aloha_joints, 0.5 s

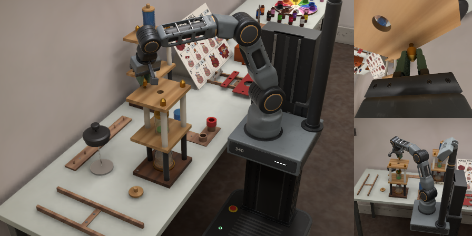R joints 42 15 78 -20 82 79, 367 -361 1220, -17 -30 -94, 88 -48 0, 19. Torso joints 524. Base. Camera 1491 477 2006, -70 -44 -57, -51 86 -3
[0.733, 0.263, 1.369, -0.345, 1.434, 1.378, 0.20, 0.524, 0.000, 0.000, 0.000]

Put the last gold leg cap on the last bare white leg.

[0.733, 0.267, 1.397, -0.346, 1.406, 1.388, 0.00, 0.524, 0.000, 0.000, 0.000]
